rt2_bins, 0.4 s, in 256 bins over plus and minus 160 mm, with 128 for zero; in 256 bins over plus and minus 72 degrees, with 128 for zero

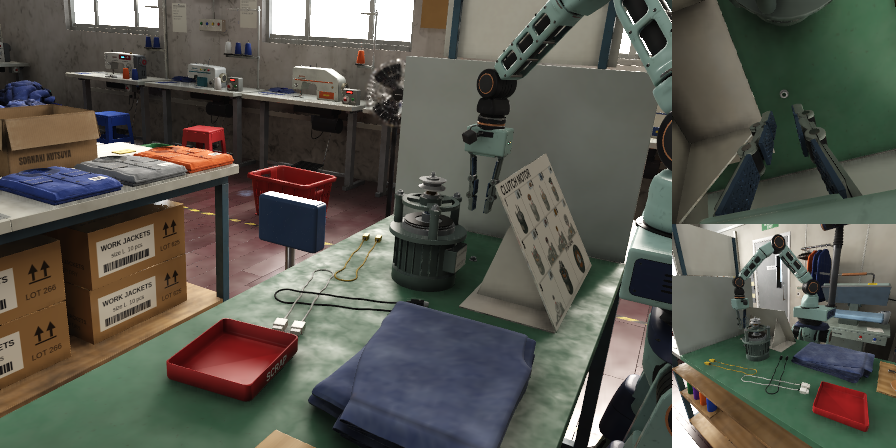R 452 -296 150, 1 0 -100, 100 -2 1, 26. Base. Camera 64 1067 520, 48 -82 -31, -86 -51 5

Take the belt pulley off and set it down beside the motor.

0 133 145 169 128 128 102 125 128 128 128
